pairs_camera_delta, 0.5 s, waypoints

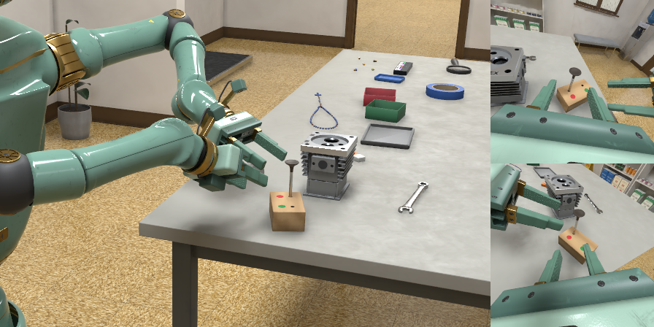R 10 32 1495, 65 33 68, 74 -10 -66, 41. L 48 -11 1575, 74 54 -40, -60 25 -76, 60. Camera 1437, 3 -94 -33

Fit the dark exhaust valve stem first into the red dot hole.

R: position x=+0 y=+0 z=+0 | L: position x=-22 y=-22 z=+8 rotation rx=+0.0 ry=+0.1 rz=-0.1 grip=-1
